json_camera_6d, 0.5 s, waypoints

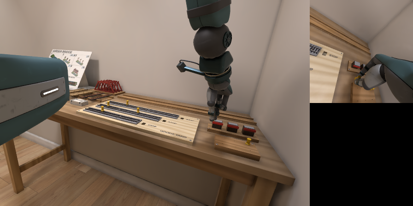R 189 43 451, -8 96 27, 79 -11 61, 0, tips 15 37 124, 16 54 126, 7 45 63. Base. Camera 226, 8 -96 -27
{"arm": {"position": [0.189, 0.043, 0.451], "rotation": [-0.614, -0.261, 0.744, 0.785, -0.108, 0.610], "gripper": 0.000, "thumb": [0.015, 0.037, 0.124], "index": [0.016, 0.054, 0.126], "middle": [0.007, 0.045, 0.063]}, "base": [0.000, 0.000, 0.000]}

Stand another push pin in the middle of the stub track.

{"arm": {"position": [0.003, 0.010, 0.509], "rotation": [-0.848, -0.213, 0.485, 0.523, -0.193, 0.830], "gripper": 0.000, "thumb": [0.016, 0.050, 0.119], "index": [0.018, 0.041, 0.120], "middle": [0.007, 0.045, 0.062]}, "base": [0.000, 0.000, 0.000]}
